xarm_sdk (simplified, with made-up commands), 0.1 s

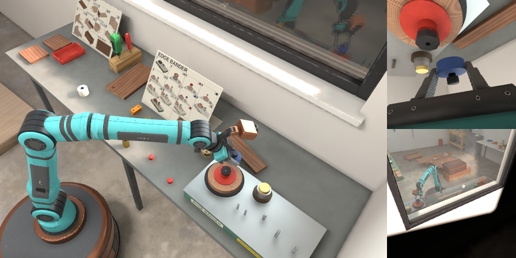R 620 -660 183, 47 -46 -76, 70 71 0, 56. Base. Camera -23 -933 1175, 51 38 -77, 62 -79 2
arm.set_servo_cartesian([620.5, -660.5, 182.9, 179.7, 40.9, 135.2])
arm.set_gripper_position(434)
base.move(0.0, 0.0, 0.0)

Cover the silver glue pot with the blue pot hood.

arm.set_servo_cartesian([618.7, -738.0, 172.8, 179.7, 41.3, 132.3])
arm.set_gripper_position(356)
